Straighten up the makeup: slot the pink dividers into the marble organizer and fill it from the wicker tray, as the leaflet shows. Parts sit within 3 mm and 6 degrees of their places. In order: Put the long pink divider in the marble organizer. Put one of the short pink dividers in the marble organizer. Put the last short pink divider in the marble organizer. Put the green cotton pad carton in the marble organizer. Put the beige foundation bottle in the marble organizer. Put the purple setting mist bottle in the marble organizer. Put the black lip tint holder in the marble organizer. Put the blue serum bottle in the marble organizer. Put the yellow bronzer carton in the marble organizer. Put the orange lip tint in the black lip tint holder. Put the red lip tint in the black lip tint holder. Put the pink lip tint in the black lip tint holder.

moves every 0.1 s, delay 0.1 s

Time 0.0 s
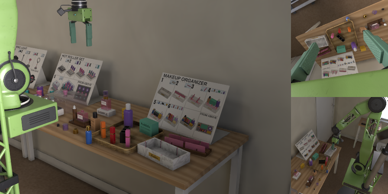C519 R432574627500600500430500572104e379422576

hold
B500502497
B500508489
B500516479
B500524468
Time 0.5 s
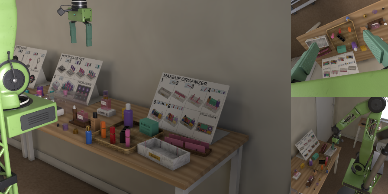C519 R432574626500600500433500574104e377422578

B499532458
B498540448
B496547440
B493552434
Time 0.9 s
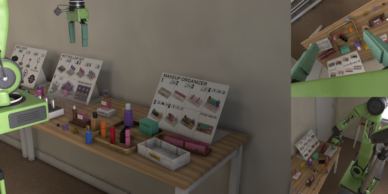C519 R428574625500600500444500583104e367422585

B490556429
B487560424
B483562421
B478562419
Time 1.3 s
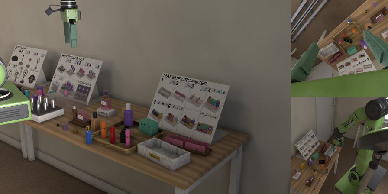C519 R418574623499600500464500593104e350422597

B475560420
B472557422
B470552425
B470547429
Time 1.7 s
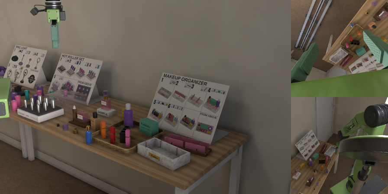C519 R403574617500600500487500599104e330422609

B471540435
B472534443
B475528451
B479521461
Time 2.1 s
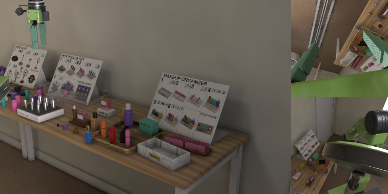C519 R388574612500600500504500600104e315422617

B484515471
B490510481
B495504491
hold
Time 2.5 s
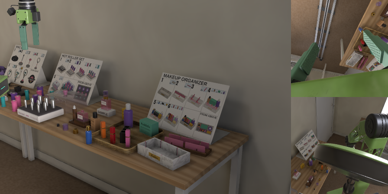C519 R383574611500600500511500599104e310422619

hold
hold
hold
hold
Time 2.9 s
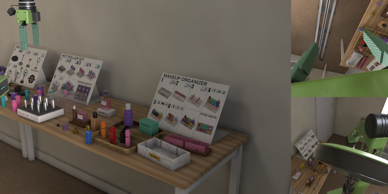C519 R383574610500600500511500599104e310422619

hold
hold
R500502500
R500506500e500506500
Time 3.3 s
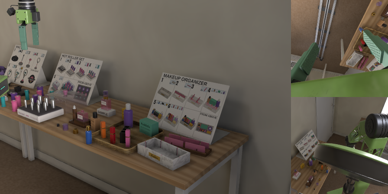C519 R383575610500600500511500599104e311422619

R500511500e498512500
R500515500e498517500
R500518500e499519500
R500523500e502521500
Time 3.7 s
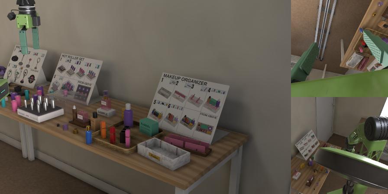C519 R383580610500600500511500599104e310426619

R500526500e506522499
R500525500e505521499
R501522500e502520500
R500520500e500520500
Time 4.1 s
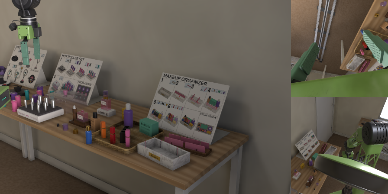C519 R383592610499600500511500599104e312437619

R500521500e500521500
R500520500e498521500
R500520500e498521500
R500521500e500521500
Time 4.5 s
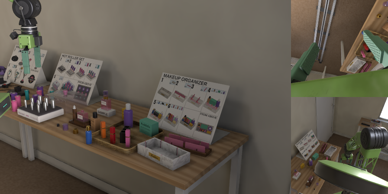C519 R383600610500600500511500599104e312446619

R500521500e500521500
R500521500e500521500
R500520500e499521500
R500521500e500521500
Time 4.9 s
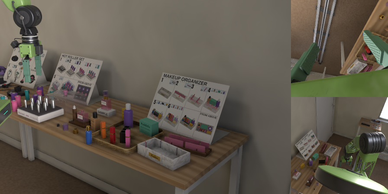C519 R383610610499600500511500599104e312455619

R500521500e500521500
R500521500e500521500
R500520500e498521500
R500521500e500521500
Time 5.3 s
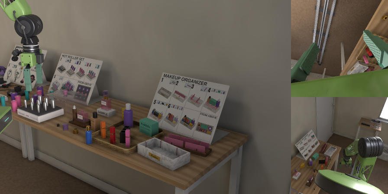C519 R383617610499600500511500599104e312462619

R500521500e501521500
R500521500e500520500
R499519500e498521500
R500520500e499521500
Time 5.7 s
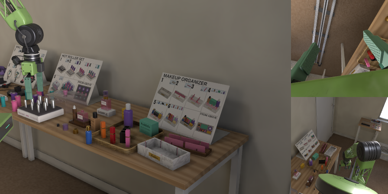C519 R383627610499600500511500599104e312473619

R500521500e500521500
R500521500e500521500
R500520500e499521500
R500517500e496521500
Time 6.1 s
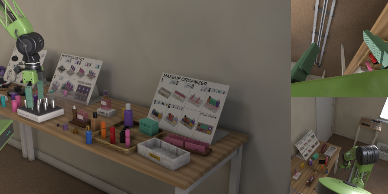C519 R383636610500600500511500599104e312482619

R500513500e493519501
R500508500e495512501
Re499505500
hold
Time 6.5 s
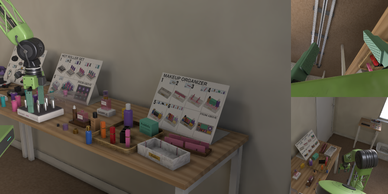C519 R383640610500600500511500599104e310488619

hold
hold
R508501501500501500500
R518501503
R532502505500502500500
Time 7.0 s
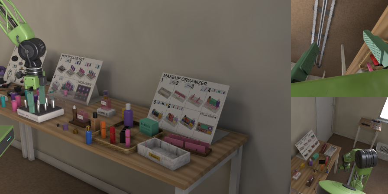C519 R385640611500600500512500599104e311488619

R543502507500504500460
R552502508500504500460
R555502508500504500460
R556503508500505499460
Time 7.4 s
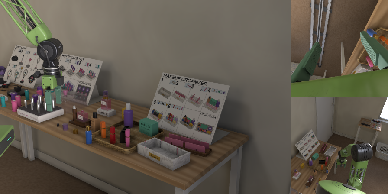C519 R407641614499600500517501598077e332490619

R556504509500505499460
R556504509500504499467
R556504509500504500500
R556505509500504500500
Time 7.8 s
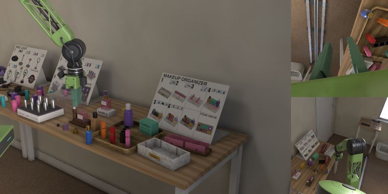C519 R431642618499600500524501597030e352495619

R557505509500504499500
R556506508500505499500
R556506508500505499500
R556507509500504499500
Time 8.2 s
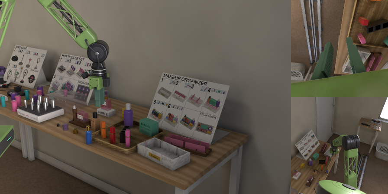C519 R456645621499600499531501595030e371503621

R556507509501504499500
R556508508501505499500
R556509508500505499500
R555510509500504499500
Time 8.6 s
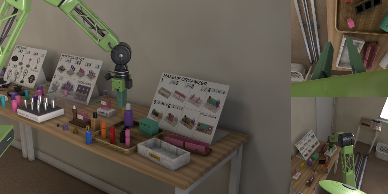C519 R480648625499600500537500593030e390513623

R555510509500504499500
R555511508500505499500
R555513508500505500500
R555515508500504500500
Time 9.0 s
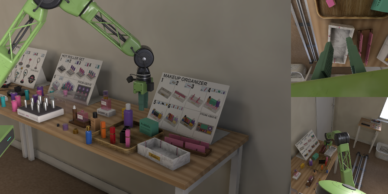C519 R503652629499600500543501590030e408525625

R555516509500504499500
R554518509500504499500
R553519508500504499500
R551523507500504499500
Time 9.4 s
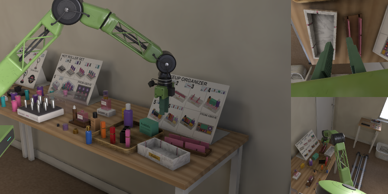C519 R527660632499600500549501587030e426542627

R549527507500504499500
R545532507500504499500
R540535506500503499500
R529535504500502499500
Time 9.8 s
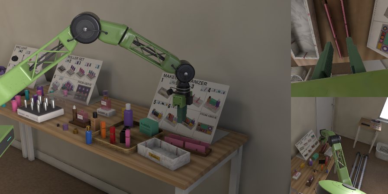C519 R544671635499600500553501585030e438557629

R518533502
R509524501500501499500
R504517500
R501508500
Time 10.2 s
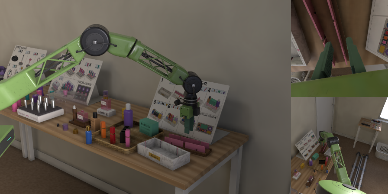C519 R551683636499600500555501584030e447570630

hold
hold
hold
R499505499
R498510499
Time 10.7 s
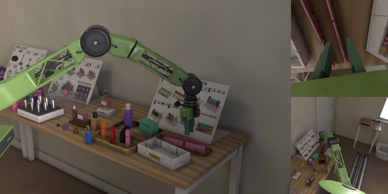C519 R551684636500600500555500584030e448571630

R499517499
R499521499
R500520499
R500515500
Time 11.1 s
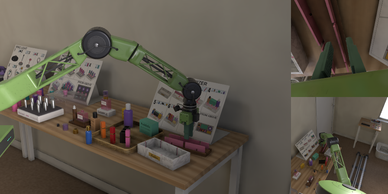C519 R551692635500600500555500584030e450574630

R500511500
R500508500
hold
hold
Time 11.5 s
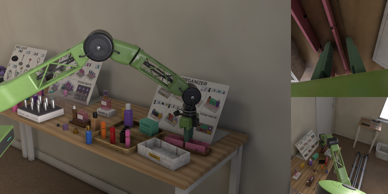C519 R551696635500600500555500584030e450576630

R500500500500499500470
hold
R500500500500500500500
hold
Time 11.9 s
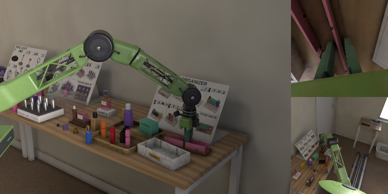C519 R551696636500600500554500584010e451576630

hold
hold
hold
hold
R500493500
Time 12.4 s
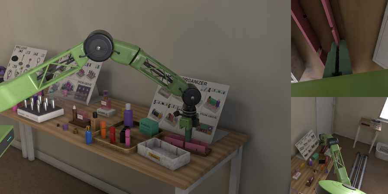C519 R551696636500600500554500584003e450576630

R499485499500498500500
R496475497500491500500
R493470494500483500500
R490472491500476500500
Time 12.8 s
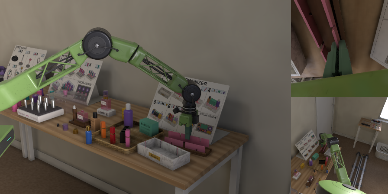C519 R550689635500600500546500589003e447570629

R488479489500471500500
R488486489500469500500
R487488489500469500500
R488490490500469501500
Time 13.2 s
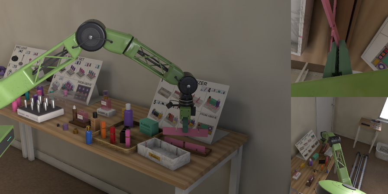C519 R545680630501600500505500600003e442562626

R487492489500469501500
R488494489500469500500
R487494489500469500500
R488495489500469500500
